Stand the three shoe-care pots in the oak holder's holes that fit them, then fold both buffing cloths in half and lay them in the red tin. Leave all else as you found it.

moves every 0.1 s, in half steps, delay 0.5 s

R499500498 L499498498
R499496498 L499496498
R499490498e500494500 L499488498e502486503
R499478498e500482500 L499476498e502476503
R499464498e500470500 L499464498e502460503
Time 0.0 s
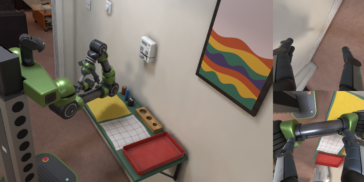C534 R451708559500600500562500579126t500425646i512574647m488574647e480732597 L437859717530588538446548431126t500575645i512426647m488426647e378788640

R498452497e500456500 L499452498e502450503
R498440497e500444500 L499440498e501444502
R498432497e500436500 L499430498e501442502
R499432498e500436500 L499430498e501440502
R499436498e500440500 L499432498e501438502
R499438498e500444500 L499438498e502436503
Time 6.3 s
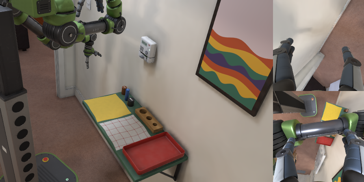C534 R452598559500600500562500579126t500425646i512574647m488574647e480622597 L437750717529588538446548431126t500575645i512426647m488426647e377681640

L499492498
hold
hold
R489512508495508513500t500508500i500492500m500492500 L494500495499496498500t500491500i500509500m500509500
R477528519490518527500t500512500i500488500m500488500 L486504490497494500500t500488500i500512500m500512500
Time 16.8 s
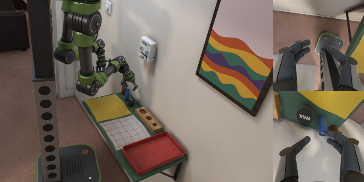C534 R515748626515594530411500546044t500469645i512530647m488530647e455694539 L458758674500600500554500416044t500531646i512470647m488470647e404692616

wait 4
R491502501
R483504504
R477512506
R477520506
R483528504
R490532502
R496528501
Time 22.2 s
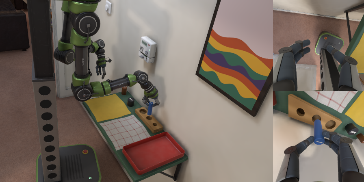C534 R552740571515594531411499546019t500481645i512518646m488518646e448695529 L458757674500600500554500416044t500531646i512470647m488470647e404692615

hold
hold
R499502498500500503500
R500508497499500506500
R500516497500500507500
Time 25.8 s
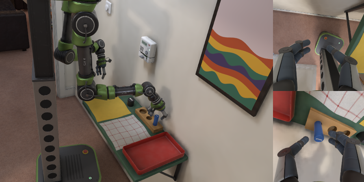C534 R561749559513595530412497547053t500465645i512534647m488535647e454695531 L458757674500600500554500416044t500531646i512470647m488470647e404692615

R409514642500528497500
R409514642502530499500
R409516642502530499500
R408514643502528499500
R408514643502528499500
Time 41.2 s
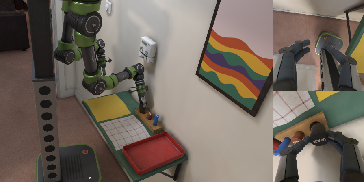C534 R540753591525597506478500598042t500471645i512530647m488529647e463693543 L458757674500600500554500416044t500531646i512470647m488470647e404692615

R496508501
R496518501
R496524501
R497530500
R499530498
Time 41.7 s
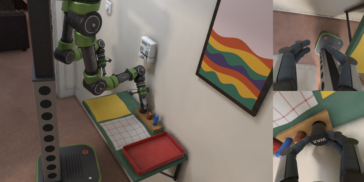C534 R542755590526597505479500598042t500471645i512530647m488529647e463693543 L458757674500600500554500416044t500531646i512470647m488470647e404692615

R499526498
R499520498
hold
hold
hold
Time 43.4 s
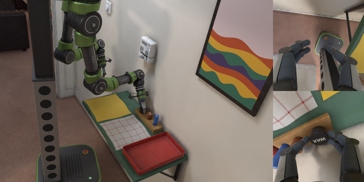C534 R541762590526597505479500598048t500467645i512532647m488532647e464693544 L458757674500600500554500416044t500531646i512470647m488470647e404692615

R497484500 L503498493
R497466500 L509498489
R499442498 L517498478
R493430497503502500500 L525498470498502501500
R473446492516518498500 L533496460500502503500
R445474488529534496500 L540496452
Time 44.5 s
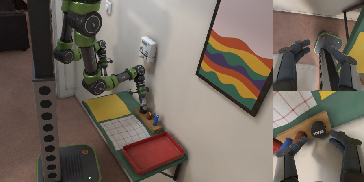C534 R540753590526596507481498598060t500461645i512538647m488538647e462693542 L462757670499600500554500416044t500531646i512470647m488470647e402692616

R414496472537566503500 L541498447
R416496474535568507500 L539500448498500501500
R418496477531568510500 L540498450
R420498480528568512500 L539498448500500500500
R424500485526568513500 L539496448
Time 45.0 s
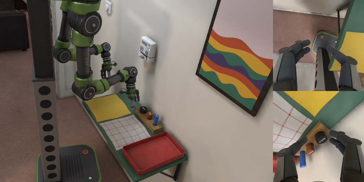C534 R526753586534592521516473595060t500461645i512538647m488538647e449695529 L470757660497600499554501416044t500531646i512470647m488470647e398692619

R426504489524570517500 L537496445
R428506495523570518500 L537496442500502497500
R430508501521570519500 L536496440
R429510503519570521500 L536496440
R430510508518570522500 L538496439500500497500
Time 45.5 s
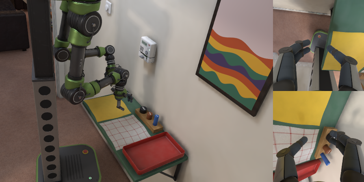C534 R510752582541588524555455571060t500461645i512538647m488538647e438693517 L478756650496600498553501415044t500531646i512470647m488470647e396692624

R426510510516570523500 L539498441
R426508513514570524500 L541500440500500497500
R426504513514570524500 L542500438500500497500
R428502512513570525500 L544500437
R428500512512570524500 L545500439500500497500
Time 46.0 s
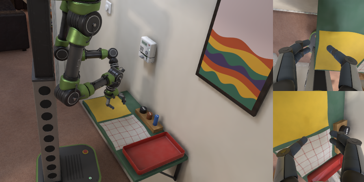C534 R496753581541589518584455531060t500461645i512538647m488538647e433691510 L485756639497600499553501415044t500531646i512470647m488470647e396693629

R429498511510570525500 L545502439500500497500
R429498511508572526500 L545502439
R432502511508572529500 L540506445500500497500
R434504514507572531500 L534512454
R437506518507572534500 L523520469500498497500
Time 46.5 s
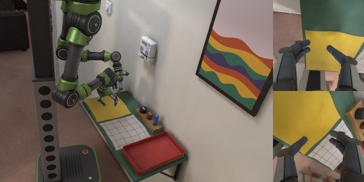C534 R482755583534594509593467485060t500461645i512538647m488538647e433689503 L493756628498600500553501415044t500531646i512470647m488470647e400694633

R438510519504570534500 L511524485
R448522517504558529500 L503526493
R462532515502544523500 L499522498
R477538509 L499518498
R486536505 L498514501
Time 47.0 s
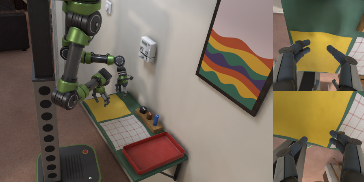C534 R469755585520598501580484442060t500461645i512538647m488538647e434687497 L502757617499600501553501415044t500531646i512470647m488470647e407694636

R494526502
R497514500501502502500
hold
hold
L499500498
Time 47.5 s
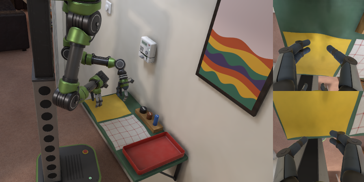C534 R460759588502600499555498416060t500461645i512538647m488538647e436687496 L503761615500600501553501415044t500531646i512470647m488470647e409695636

hold
hold
hold
R498500501
hold
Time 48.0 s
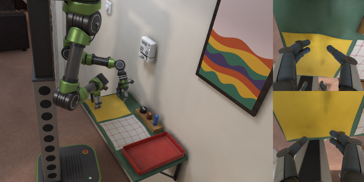C534 R459763588500600500553499415060t500461645i512538647m488538647e436687496 L503762615500600501553501415044t500531646i512470647m488470647e409695636

R500500503
hold
R498500501
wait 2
R497508502t500504500i500496500m500496500 L496508501500502500500
R495518503t500505500i500495500m500495500 L494518502
R495530506t500505500i500495500m500495500 L492532503
R495538506500498500500t500505500i500495500m500495500 L493538505500502500500
R495540506t500503500i500498500m500498500 L495540503
R495536503t500507499i500494499m500494499 L497536502
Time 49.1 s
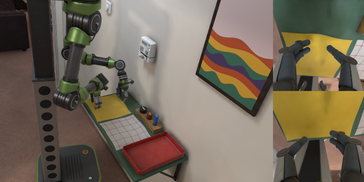C534 R459763588500600500553499415059t500461645i512538647m488538647e436687496 L504763615500600501553501415044t500531646i512470647m488470647e409695636

R498528501t500502500i500497500m500498500 L498530501
R499522498t500506499i500494499m500494499 L500520500
Rt500498500i500501500m500501500
Rm500501500
Rt500497501 L497502500
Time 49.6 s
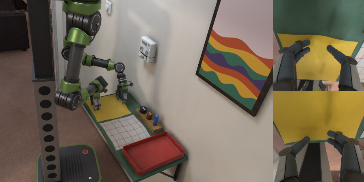C534 R458769589500600499553499415047t500468645i512532647m488532647e438688498 L503769615500600501552501415044t500531646i512470647m488470647e409695636

R498500501
hold
hold
hold
hold
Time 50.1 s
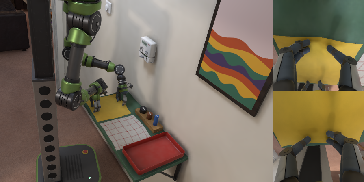C534 R458772589500600499554499416043t500469645i512529646m488529646e438689499 L503772615500600501552501415044t500531646i512470647m488470647e410695636

R498502501 L499502498
R498504501 L499504498
hold
L498504501
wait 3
Rt500505500i500495500m500495500 Lt500495500i500505500m500505500
hold
Rt500505500 Lt500495500
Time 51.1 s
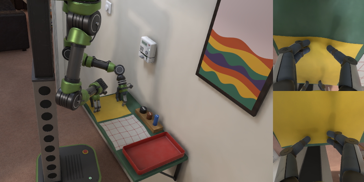C534 R458773590500600499554499416044t500469646i512530646m488530646e438689499 L503772615500600501552501415044t500531646i512470646m488470647e410695636

Rt500505500i500495500 Lt500495500i500505500m500505500
Rt500505500i500495500m500499500 Lt500495500m500505500
R499504498t500506500 Lt500494500i500502500m500505500
Rt500506500i500495500 Lt500494500i500501500m500506500
Rt500506500i500495500 L499504498t500494500
Rt500506499m500499500 Lt500494500m500502500
R500504497t500507499i500495500 Lt500494500
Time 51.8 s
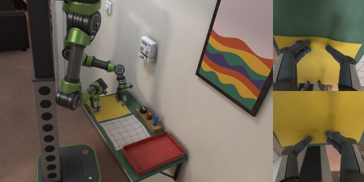C534 R458772590500600499554499416036t500474646i512525646m488530647e438689499 L503772615500600501552501415038t500527646i512471647m488473647e410695636

Rt500507499i500495500 Lt500494500
Rt500506500 Lt500493499m500502499
Rt500505500i500495500 Lt500493499
Rt500506500i500495500 Lt500493499m500502499
Rt500506499i500495500 Lt500494500
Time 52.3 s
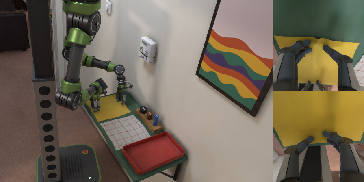C534 R458772590500600500554500416028t500479646i512518646m488530647e438689499 L503772615500600501552501415029t500520646i512471647m488475647e410695636

Rt500507499i500495500 Lt500494500
Rt500507499i500495500 Lt500493499
Ri500494500 Lt500492499
Rt500506500i500499500m500501500 Lt500492499
Rt500506499 Lt500497499i500501500
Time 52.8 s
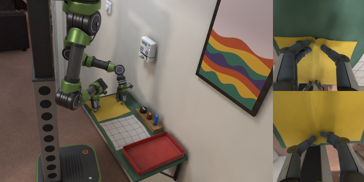C534 R458772590500600500554500416018t500486646i512512647m488530647e438689499 L503772615500600501552501415023t500513646i512471647m488474647e410695636

Rt500504499 Lt500492496i500507499m500507499
Rt500507496i500492497m500494499 Lt500486492i500512497m500512497
Rt500512493i500487495m500489498 Lt500482490i500515496m500515496
Rt500516491i500483493m500486497 Lt500488493
Lt500491496i500509498
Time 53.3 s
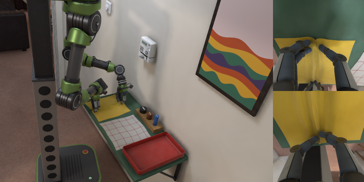C534 R459772590501600500553500416010t500492646i512509647m488529647e438689499 L503772615500600501552500415018t500508647i512471647m488474647e410695636

Rm500494498
Rt500508496i500484494m500496499
Lt500491495m500510497
Li500509497m500511497
Ri500484493m500496499
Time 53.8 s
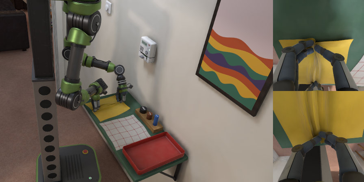C534 R458772589501600500553499416000t500501642i512509647m488521645e438689499 L503773615500600501552501415000t500497641i512480645m488481645e410695636

Rt500509496
R498500501 L500496500
R498492501 L500490500
R498478501t500509495i500483493m500496499 L500476500i500509498
R497460500m500495499 L498458501
R497440500 L498440501
R499426498t500510495 L500424500t500490495
R500414497i500483492 L499412498502500499500
R502406496t500511494m500495498 L499404496502500496500
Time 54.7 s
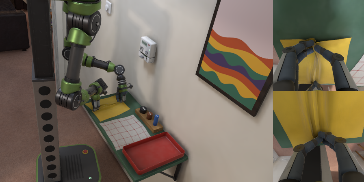C534 R458772589501600499553499416000t500503642i512507647m488517644e438689499 L503772615500600501552501415000t500497642i512481645m488481645e410695636

R504400492 L501400494504500492500i500509497m500512496
R506396488 L503394490506498488500t500490494
R508394484 L505392489510498486500
R513394481 L505392487512496482500
R515404480 L505406487512498482500
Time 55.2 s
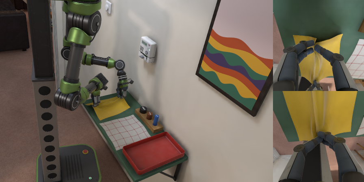C534 R458761590500600500554500416000t500503642i512506647m488517645e437688496 L503761615500600501552501415000t500497642i512481645m488481646e408695636

R513422484 L505424487508498484500
R508446487 L503448490506498488500
hold
hold
hold
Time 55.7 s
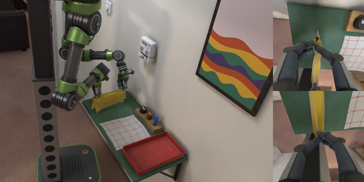C534 R460742587500600500554500416000t500503642i512506647m488517645e434686494 L504741614507600505553501415000t500497642i512481646m488481646e405694637

L500498500
hold
hold
hold
hold
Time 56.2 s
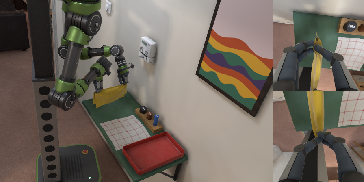C534 R462731585500600500554500416000t500503642i512506647m488517645e432686494 L505731612515598510554500416000t500497642i512481646m488481646e404694638

L500500503
hold
hold
hold
hold
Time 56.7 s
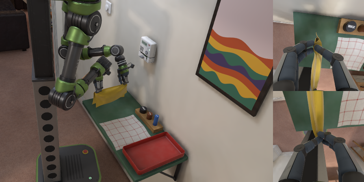C534 R462731585500600500554499416000t500503642i512506647m488517645e432686495 L505731612515598510554500416000t500497642i512481646m488481646e404694638

hold
B502495500
B505487500
B508477500
B511468500
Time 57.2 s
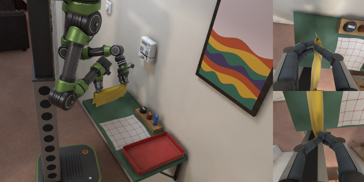C534 R462731585500600500554499416000t500503642i512506647m488517645e432686495 L505731612515598510554500416000t500497642i512481646m488481646e404694637

B515459501
B518451501
B520445501
B522440500
B523436501
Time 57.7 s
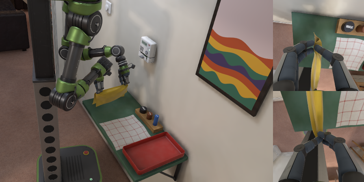C534 R464731582501600499554499416000t500503642i512506647m488517645e435686491 L507731610515598509554500416000t500497642i512481646m488481646e407694634

B524433501
B525432501
B525432500
B524434501
B523437501
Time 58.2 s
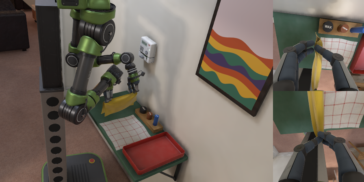C534 R482731560500600499554499416000t500503642i512506647m488517645e452686469 L524731588515598510554500416000t500497642i512481646m488481646e424694612

B522441501
B519446500
B517453500
B514461500
B511470501
